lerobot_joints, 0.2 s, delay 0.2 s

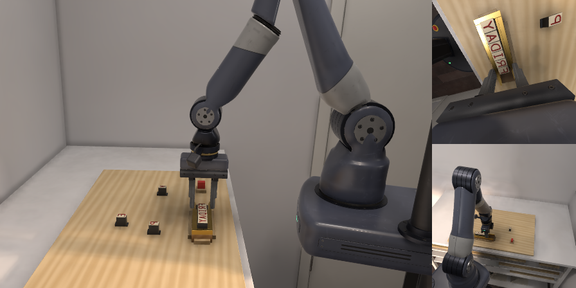R joints -11 37 111 0 31 -95, 404 68 868, 1 0 -100, 96 28 1, 38. Torso joints 529. Base. Camera 188 870 1269, 22 -93 -29, -97 -24 4
{"j1.pos": -11.2, "j2.pos": 37.0, "j3.pos": 111.1, "j4.pos": -0.1, "j5.pos": 31.3, "j6.pos": -95.2, "grip.pos": 35, "t1.pos": 529.0, "forward.pos": 0.0, "left.pos": 0.0, "turn_left.pos": 0.0}

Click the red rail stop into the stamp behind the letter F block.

{"j1.pos": -4.5, "j2.pos": 33.0, "j3.pos": 109.4, "j4.pos": 0.0, "j5.pos": 37.0, "j6.pos": -102.1, "grip.pos": 35, "t1.pos": 529.0, "forward.pos": 0.0, "left.pos": -0.1, "turn_left.pos": 0.0}
